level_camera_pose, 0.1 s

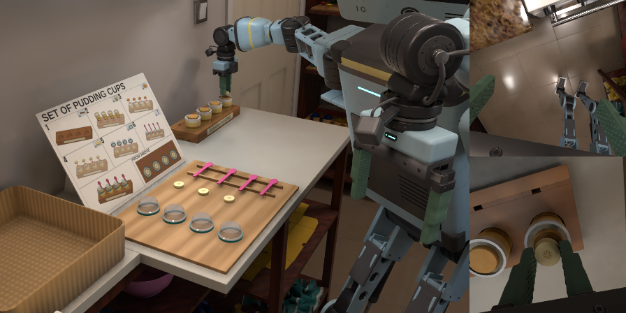R -22 598 1840, 1 100 1, 48 -1 88, 27. L 209 335 557, 0 100 0, -51 0 86, 110. Base. Camera 1560, 1 43 90, 100 -2 0
R495649710501600501548499588027 L552584389500600500449500586110 B500500500

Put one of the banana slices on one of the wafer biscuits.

R495651710501600501548499588026
